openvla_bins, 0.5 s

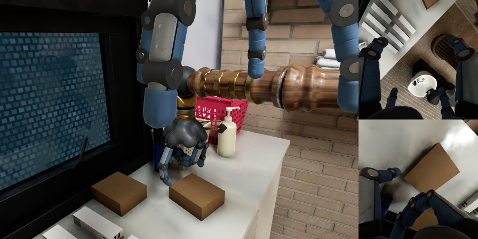R 18 161 726, 1 94 34, -72 24 -65, 122, tips 0 -74 179, -27 0 110, 0 67 179, 13 0 139. L 48 -42 243, 0 94 34, 55 -29 78, 195, tips 0 110 179, 110 0 179, 0 -110 179, -110 0 179. Camera 1561, 0 -94 -34

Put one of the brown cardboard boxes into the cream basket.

128 130 128 128 128 128 160 128 128 128 128 128 128 128 128 128 129 128 128 128 128 128 128 128 128 255 128 128 128 128 128 128 128 128 128 128 128 128
